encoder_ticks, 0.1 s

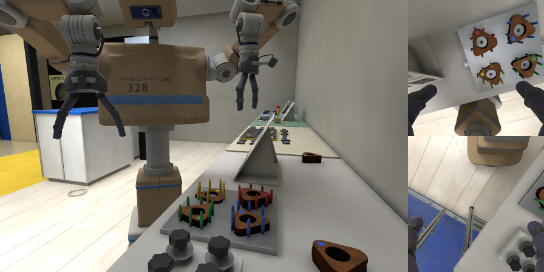R joints 115 19 -101 102 -82 22 82, 376 -163 267, 0 0 -100, 0 100 0, 126, tips 0 -74 146, 0 74 147. L joints 145 41 -120 129 -72 36 -52, 295 281 325, 0 0 -100, 71 -70 -1, 99, tips 0 58 146, 0 -57 146. Torso joints 616. Base. Camera 985 -8 352, -96 21 -17, 21 98 0
3356,2265,894,3208,1113,2299,2981,126,0,-74,146,0,74,147,3698,2517,678,3520,1231,2455,1459,99,0,58,146,0,-57,146,616,0,0,2048

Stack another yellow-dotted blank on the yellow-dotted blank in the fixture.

3357,2266,898,3218,1113,2298,2991,126,0,-74,146,0,74,147,3702,2522,680,3530,1231,2456,1464,99,0,59,146,0,-58,146,616,-13,9,2065
